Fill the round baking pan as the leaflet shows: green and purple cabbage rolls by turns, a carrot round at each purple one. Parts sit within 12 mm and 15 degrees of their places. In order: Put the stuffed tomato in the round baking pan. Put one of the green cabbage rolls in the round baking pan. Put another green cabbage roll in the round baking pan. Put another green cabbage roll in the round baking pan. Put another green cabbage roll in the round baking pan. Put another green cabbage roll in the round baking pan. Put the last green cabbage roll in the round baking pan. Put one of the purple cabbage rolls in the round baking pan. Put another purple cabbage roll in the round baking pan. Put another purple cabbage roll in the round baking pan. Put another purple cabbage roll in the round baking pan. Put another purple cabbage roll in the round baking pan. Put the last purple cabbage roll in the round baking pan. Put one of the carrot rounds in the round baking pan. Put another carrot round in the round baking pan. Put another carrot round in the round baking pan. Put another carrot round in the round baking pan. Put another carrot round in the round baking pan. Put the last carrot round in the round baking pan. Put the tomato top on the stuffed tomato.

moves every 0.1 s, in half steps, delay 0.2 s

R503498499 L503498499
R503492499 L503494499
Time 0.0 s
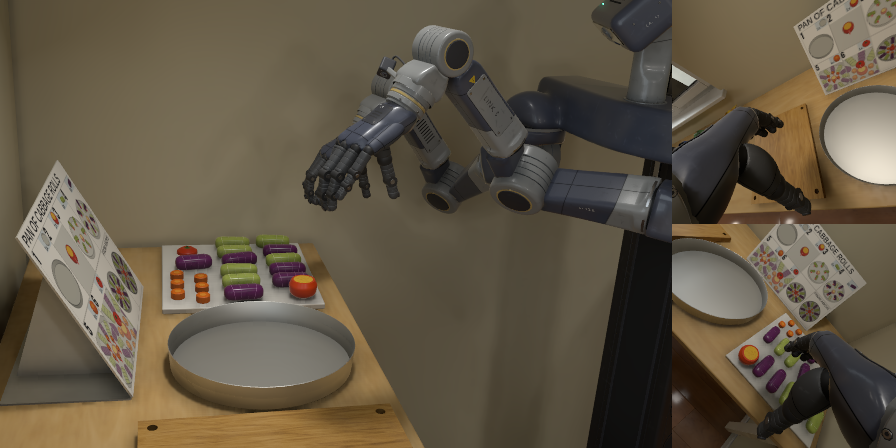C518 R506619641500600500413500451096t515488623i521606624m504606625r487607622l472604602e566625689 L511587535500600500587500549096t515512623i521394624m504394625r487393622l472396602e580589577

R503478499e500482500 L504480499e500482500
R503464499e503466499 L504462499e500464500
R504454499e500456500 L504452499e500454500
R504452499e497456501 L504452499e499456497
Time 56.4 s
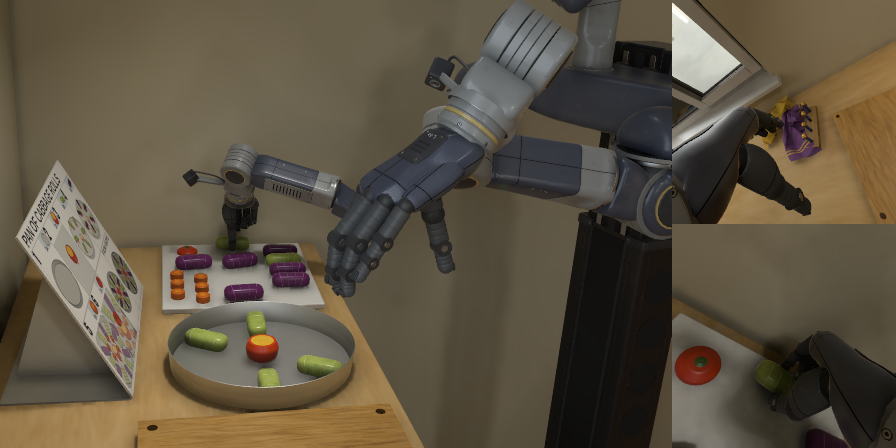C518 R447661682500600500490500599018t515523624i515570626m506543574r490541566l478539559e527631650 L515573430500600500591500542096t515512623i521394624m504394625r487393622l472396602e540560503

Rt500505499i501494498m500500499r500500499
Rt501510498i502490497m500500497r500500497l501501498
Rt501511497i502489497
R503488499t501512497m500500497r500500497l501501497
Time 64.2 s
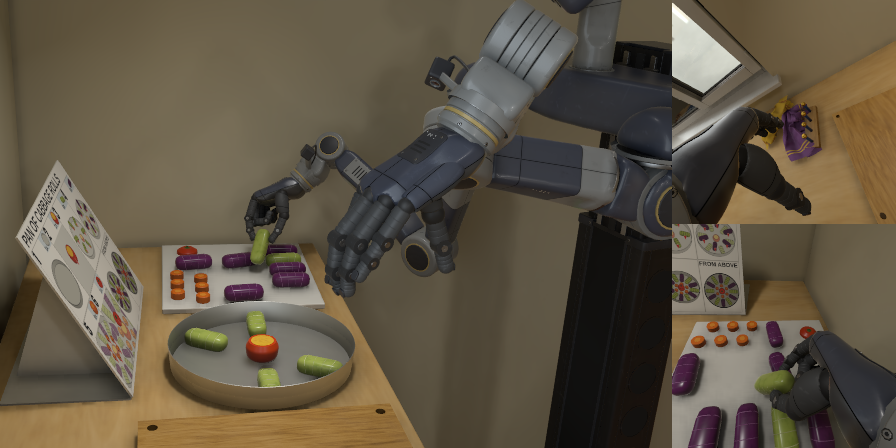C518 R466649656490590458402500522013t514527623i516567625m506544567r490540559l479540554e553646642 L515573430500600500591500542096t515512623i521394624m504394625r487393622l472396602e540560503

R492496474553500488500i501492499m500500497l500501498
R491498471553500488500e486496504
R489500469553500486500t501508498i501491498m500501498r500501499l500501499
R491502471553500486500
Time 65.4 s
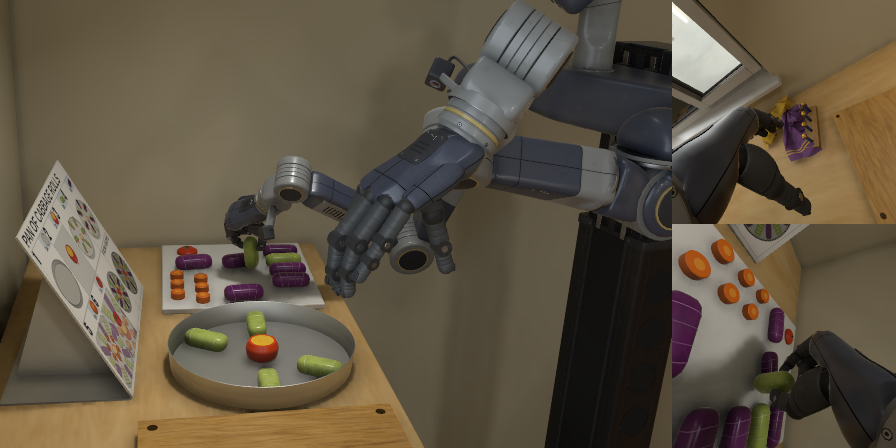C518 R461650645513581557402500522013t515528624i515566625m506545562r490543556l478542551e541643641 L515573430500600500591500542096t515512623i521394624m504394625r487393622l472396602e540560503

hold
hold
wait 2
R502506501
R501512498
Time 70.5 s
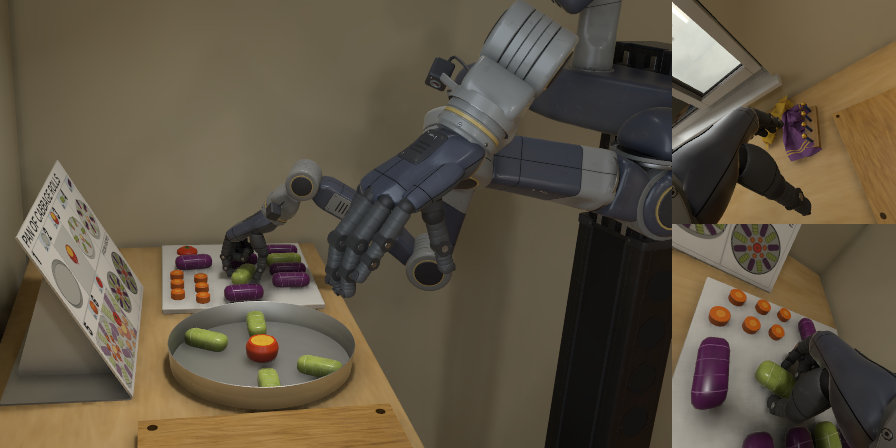C518 R459662637499600500403500523022t515521624i515573626m506543574r490540566l478539559e552648633 L515573430500600500591500542096t515512623i521394624m504394625r487393622l472396602e540560503

Rt500503500
Rt500503500i500494500
Rt500501500i500497499
Rt500505499i501493498m500500499r500500499l500500499
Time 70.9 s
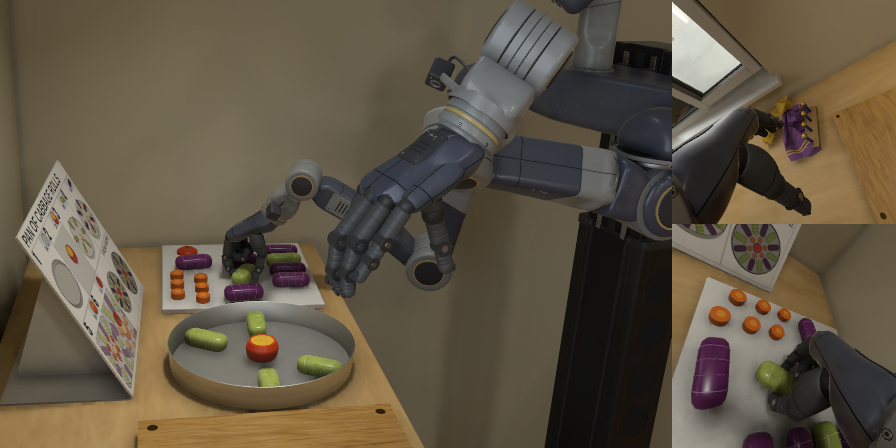C518 R459662637499600500403499523018t515523624i515568626m506543574r490540566l478539559e552648633 L515573430500600500591500542096t515512623i521394624m504394625r487393622l472396602e540560503

Rt501509498i502490497m500500497r500500497l501500497
Rt501511497i502489497
R503494499t501511498m500500497r500500497l501501497
R503486499m500500497r500500497l501501497
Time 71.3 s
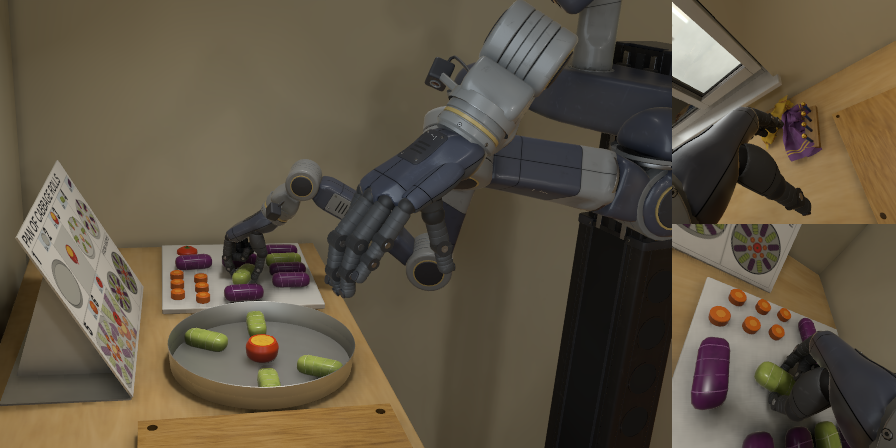C518 R459662637500600500403500523015t515525624i516566625m506543571r490540563l479539557e552648633 L515573430500600500591500542096t515512623i521394624m504394625r487393622l472396602e540560503

R502468501m500500497
R502450501m500500497r500500497l500500498
R502430501
R503410499t501510498i501490498m500500497r500501497l500500498
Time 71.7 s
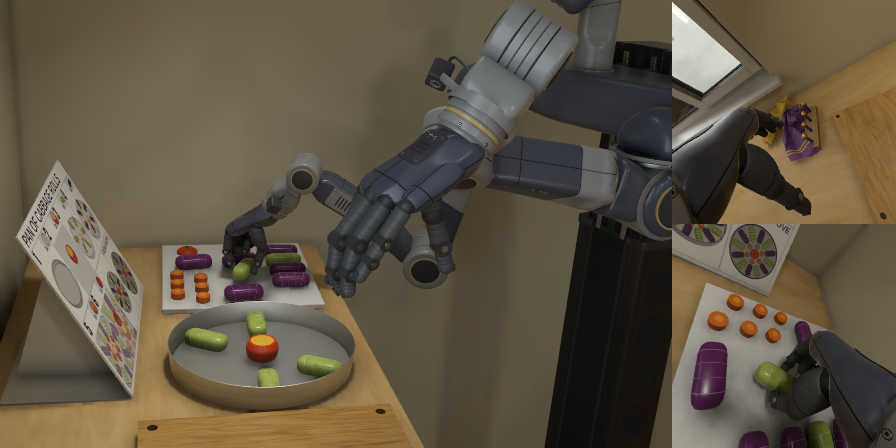C518 R459655637499600500403499523013t515526624i516565625m506543568r490540560l479540554e549647635 L515573430500600500591500542096t515512623i521394624m504394625r487393622l472396602e540560503

R504404495500492500500
R508412490501480498500m500500497r500501498l500501498
R511426485501468498500e458466536
R516444478500454500500e475472531
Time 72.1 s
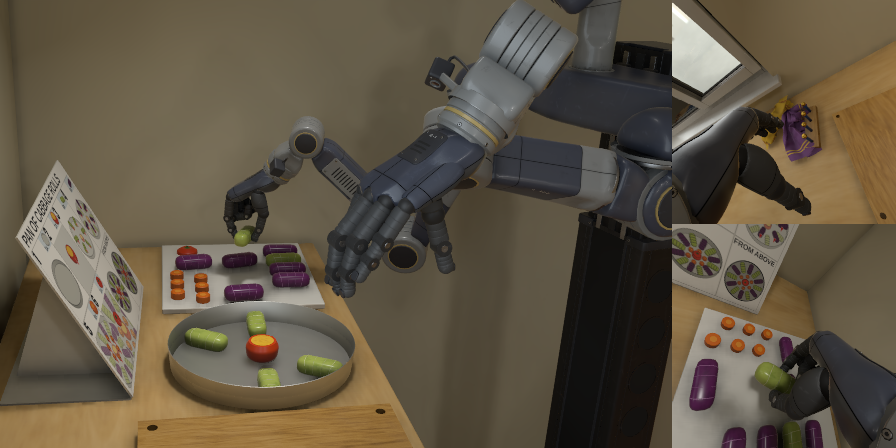C518 R459636636500600500401500516012t515526624i516564625m506543565r490541558l479540552e538641643 L515573430500600500591500542096t515512623i521394624m504394625r487393622l472396602e540560503

R521466469498442499500m500501499r499501499l500501499e489482521
R526484460498436499500e496492511
R531494453500434500500e498498506
R536496445500432500500m500501499r500502499e497498501
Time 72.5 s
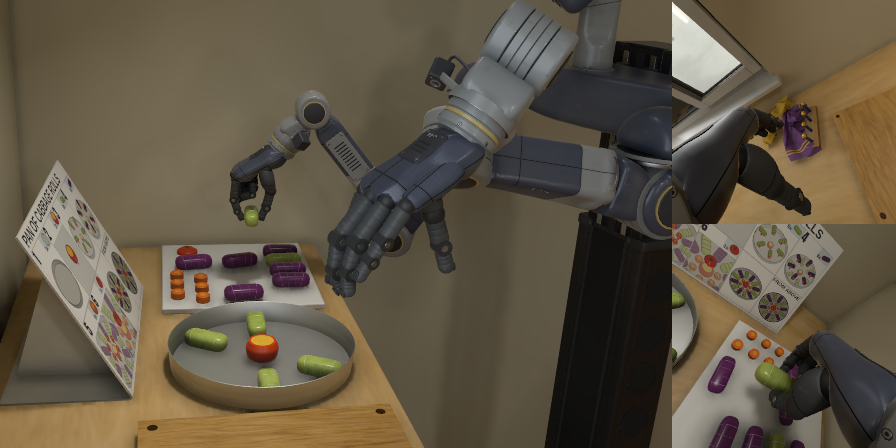C518 R464628629500600500403500475013t515526624i516564625m506544563r490542556l478541551e534637648 L515573430500600500591500542096t515512623i521394624m504394625r487393622l472396602e540560503

R539498435500432500500e496496501
R543498428498432499500e497490516
R548498421498434499500e497480533
R552500414498434499500e493472538
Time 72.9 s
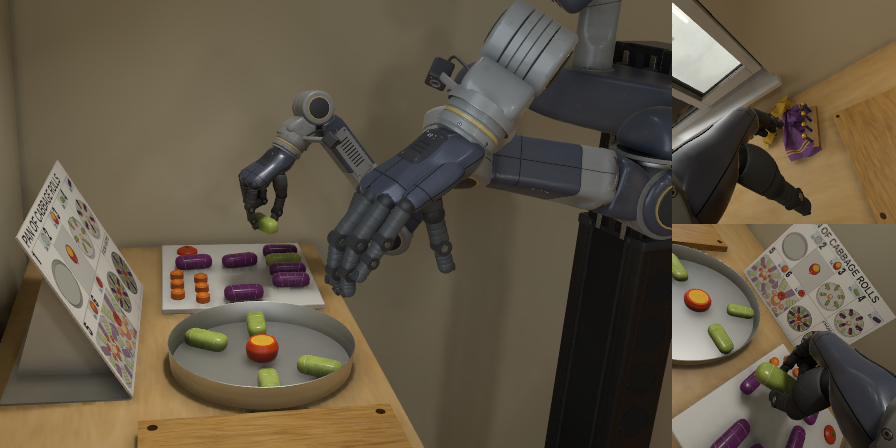C518 R472627615500600501429500429013t516526624i516564625m506545562r490543556l478542551e534635650 L515573430500600500591500542096t515512623i521394624m504394625r487393622l472396602e540560503

R553500412498432499500e483464537
R551500418498432499500e472458533
R547500425499434497500e463466511
R543500430500434500500e454466497
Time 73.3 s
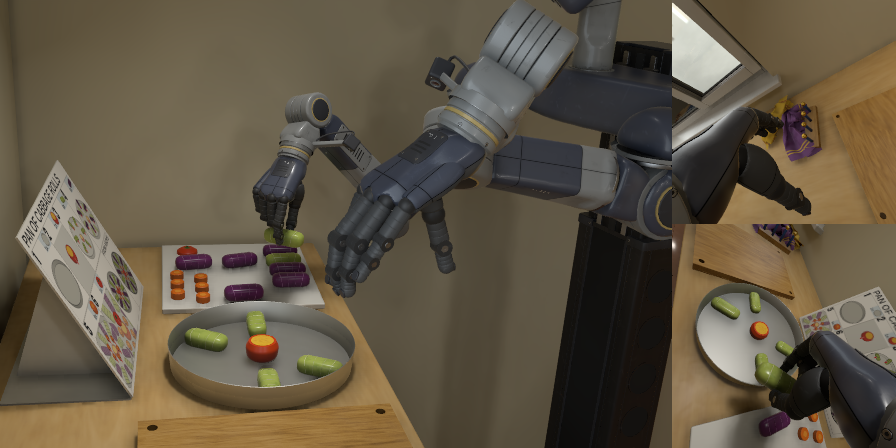C518 R483627596499600500474500403013t515526624i516564625m506545562r490543556l478542551e530628658 L515573430500600500591500542096t515512623i521394624m504394625r487393622l472396602e540560503

R538500437500434500500e451462496
R533500448498434499500e449462487
R527508457498434499500e452460486
R523522463500438500500e460470480
